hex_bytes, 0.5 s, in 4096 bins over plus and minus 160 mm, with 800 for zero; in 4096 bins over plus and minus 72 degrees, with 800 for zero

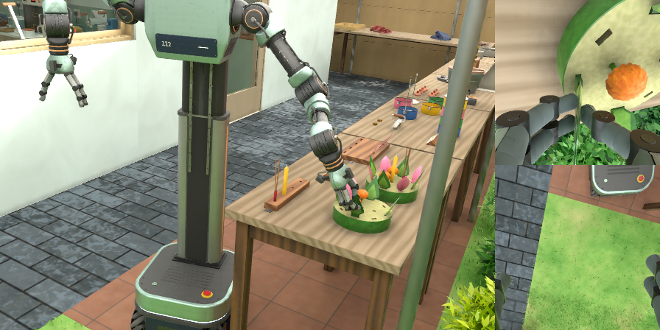R -581 440 1592, 0 100 0, 97 0 -23, 126, tips 0 -75 146, 12 74 147, -12 74 147. L 381 672 1401, 53 85 1, 47 -30 83, 0, tips 0 9 145, 12 -7 146, -12 -7 146. Base. Camera 763, 2 37 93, 100 -6 0

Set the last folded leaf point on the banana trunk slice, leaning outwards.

8008008008008008000008008008008008008008008008008217E7851800800800FFF8007EF8018008008008008047FE800800800
